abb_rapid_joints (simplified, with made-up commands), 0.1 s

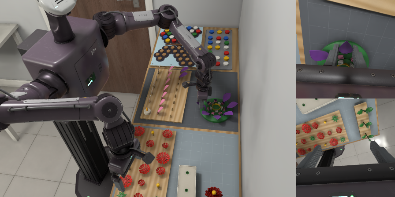R joints -23 135 28 112 -71 36 138, 441 -308 378, 0 0 -100, 0 -100 0, 110. L joints 77 49 -103 79 -67 -4 -42, 497 311 59, -3 0 -100, -29 96 1, 30. Torso joints 797. Base. Camera 756 -654 1191, -35 59 -73, 91 40 -11
T_ROB_R: MoveAbsJ [-22.5,134.7,28.3,111.7,-70.6,36.4,138.2], v10, fine, tool0;
T_ROB_R: g_MoveTo 110.0;
T_ROB_L: MoveAbsJ [76.6,48.8,-103.3,79.2,-66.9,-3.5,-42.2], v10, fine, tool0;
T_ROB_L: g_MoveTo 29.7;
Set_torso [796.9];
Set_base [0.0,0.0,0.0];

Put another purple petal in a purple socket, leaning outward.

T_ROB_L: MoveAbsJ [76.6,48.7,-103.2,79.2,-66.9,-3.5,-42.2], v10, fine, tool0;
T_ROB_L: g_MoveTo 44.7;
